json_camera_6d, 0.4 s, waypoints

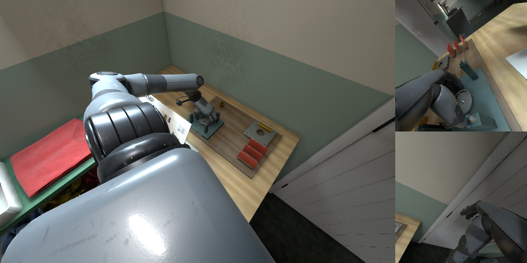R 472 -95 234, 0 57 82, 86 -42 30, 96, tips 17 -13 122, 29 106 123, 6 107 125, -18 107 121. L 35 -62 843, 0 56 83, -90 -37 24, 65, tips 17 -7 124, 27 -87 125, 6 -90 124, -13 -40 66. Base. Head 59 55. Camera 698, 0 -57 -82
{"right": {"position": [0.472, -0.095, 0.234], "rotation": [-0.514, -0.702, 0.493, 0.858, -0.421, 0.296], "gripper": 0.096, "thumb": [0.017, -0.013, 0.122], "index": [0.029, 0.106, 0.123], "middle": [0.006, 0.107, 0.125], "ring": [-0.018, 0.107, 0.121]}, "left": {"position": [0.035, -0.062, 0.843], "rotation": [-0.442, 0.746, -0.499, -0.897, -0.368, 0.244], "gripper": 0.065, "thumb": [0.017, -0.007, 0.124], "index": [0.027, -0.087, 0.125], "middle": [0.006, -0.090, 0.124], "ring": [-0.013, -0.040, 0.066]}, "base": [0.000, 0.000, 0.000], "head": [1.030, 0.959]}

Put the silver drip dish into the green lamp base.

{"right": {"position": [0.472, -0.095, 0.234], "rotation": [-0.515, -0.702, 0.493, 0.857, -0.421, 0.296], "gripper": 0.096, "thumb": [0.017, -0.013, 0.122], "index": [0.029, 0.106, 0.124], "middle": [0.006, 0.107, 0.125], "ring": [-0.018, 0.107, 0.121]}, "left": {"position": [0.035, -0.079, 0.821], "rotation": [-0.442, 0.746, -0.499, -0.897, -0.369, 0.243], "gripper": 0.063, "thumb": [0.017, -0.006, 0.124], "index": [0.027, -0.087, 0.125], "middle": [0.006, -0.087, 0.124], "ring": [-0.013, -0.040, 0.066]}, "base": [0.000, 0.000, 0.000], "head": [1.030, 0.958]}
